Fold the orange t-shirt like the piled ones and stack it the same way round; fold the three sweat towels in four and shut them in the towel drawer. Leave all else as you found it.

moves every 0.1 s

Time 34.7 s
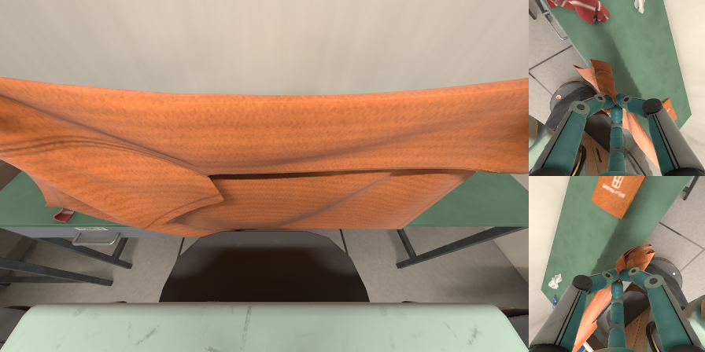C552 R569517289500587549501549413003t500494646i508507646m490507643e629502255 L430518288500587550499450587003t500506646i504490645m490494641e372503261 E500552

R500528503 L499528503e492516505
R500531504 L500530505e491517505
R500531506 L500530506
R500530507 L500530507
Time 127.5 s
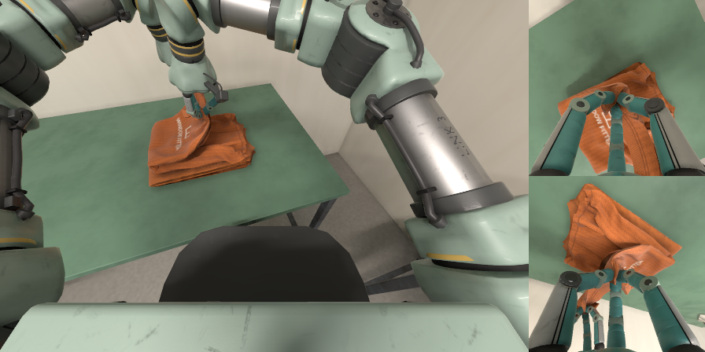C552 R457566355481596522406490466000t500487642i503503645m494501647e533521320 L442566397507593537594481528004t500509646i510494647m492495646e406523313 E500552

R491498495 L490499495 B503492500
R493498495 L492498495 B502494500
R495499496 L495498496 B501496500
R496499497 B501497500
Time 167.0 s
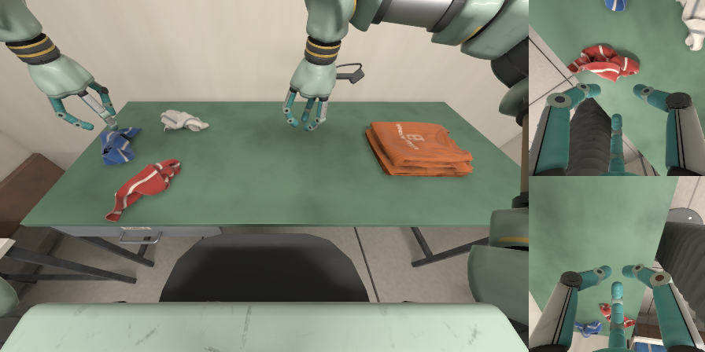C552 R524569349497600509456507411019t500482647i516509646m485509646e593516313 L394569350498599510502490599055t500535647i531482647m469482647e373525280 E500552

B500566501
B501565500
L501498498 B501565500
B501564500
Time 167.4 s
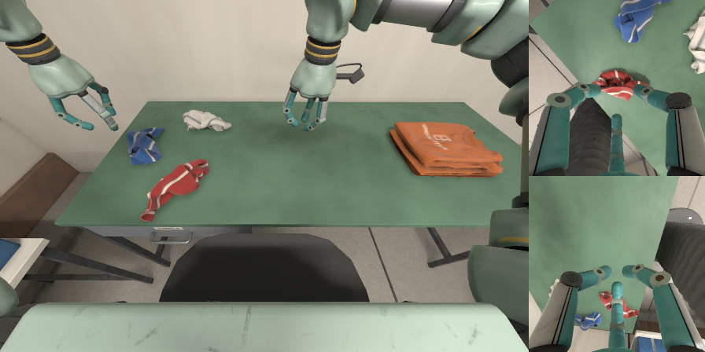C552 R524569349497600509456507411019t500482647i516509646m485509646e593516313 L394569350499599510502490599055t500535647i531482647m469482647e373525280 E500552

B500562500
B500559501
B501556501
B501552500
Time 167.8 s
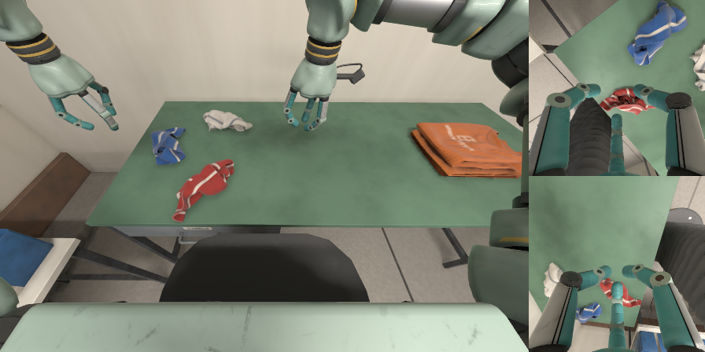C552 R525568349497600509456507411019t500482647i516509646m485509646e593516313 L395569350499599510502490599055t500535647i531482647m469482647e373525280 E500552

B500548500
B500543500
B500538500
B500532500
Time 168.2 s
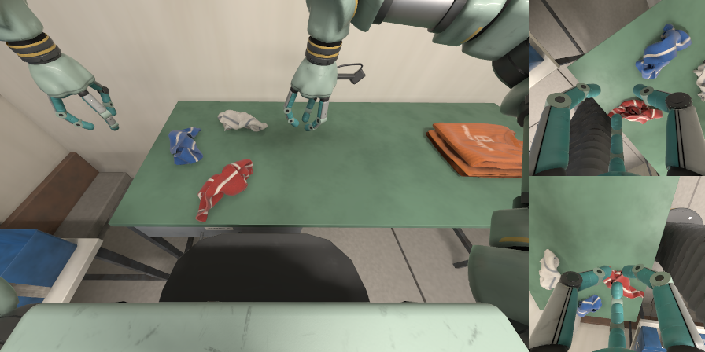C552 R525569349497600509456507411019t500482647i516509646m485509646e592516313 L395569350499599510502490599055t500535647i531482647m469482647e373525280 E500552

B501525500
B501519500
B500512500
B500505500
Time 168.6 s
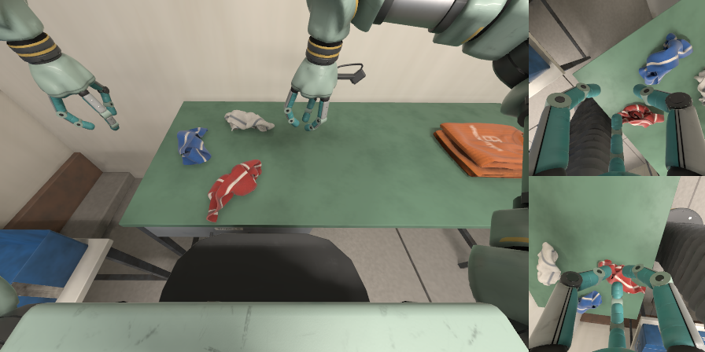C552 R525569349497600509456507411019t500482647i516509646m485509646e591516313 L395569350499600510502490599055t500535647i531482647m469482647e371525280 E500552

hold
hold
hold
hold
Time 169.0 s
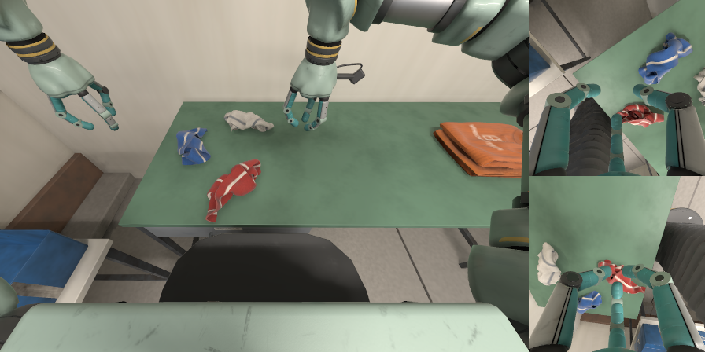C552 R524569349497600509456507411019t500482647i516509646m485509646e589516313 L394569350498599510502490599055t500535647i531482647m469482647e369525280 E500552

hold
hold
hold
hold
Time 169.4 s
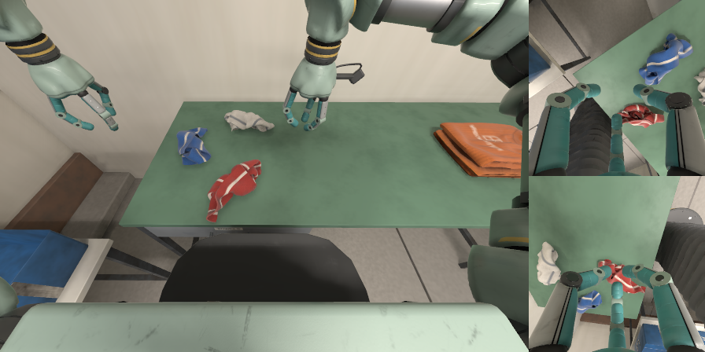C552 R524569349497600509456507411019t500482647i516509646m485509646e589516313 L395569350499599510502490599055t500535647i531482647m469482647e370525280 E500552

hold
hold
hold
R494504500499497500500t500497500i502502500m498501500
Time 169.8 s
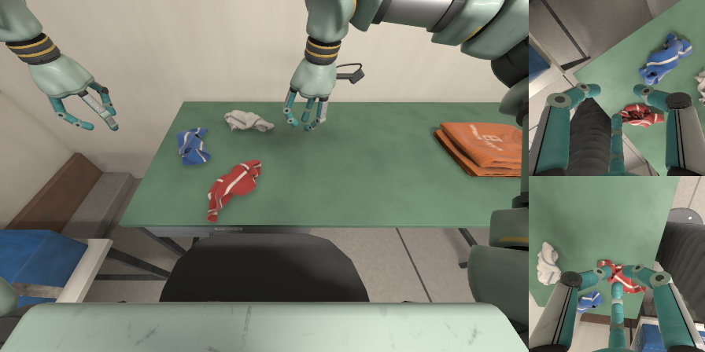C552 R524569349497600509456507411020t500482647i516509646m485509646e589516313 L395569350499599510502490599055t500535647i531482647m469482647e370525280 E500552

R487510501498494500500t500489500i509506500m490505500
R479516503497492500500t500487500i511507500m489506500
R474520504497491500500t500491500
R469523504496491499500
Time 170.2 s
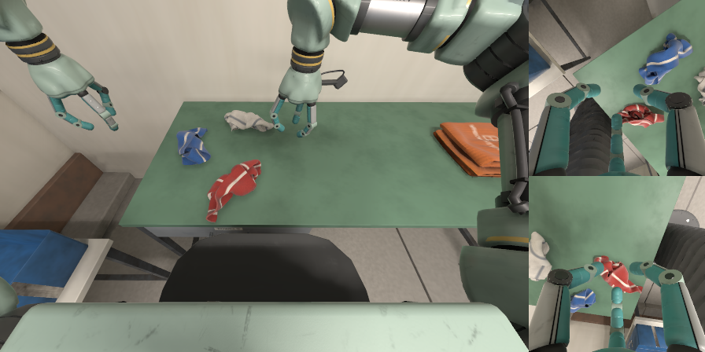C552 R517574350497600505464504407044t500470647i526515647m474515646e584518316 L394569350499599510502490599055t500535647i531482647m469482647e370525280 E500552

R466524504496491499500
R463526504497491500500
R461528505497491500500
R460530506497491500500
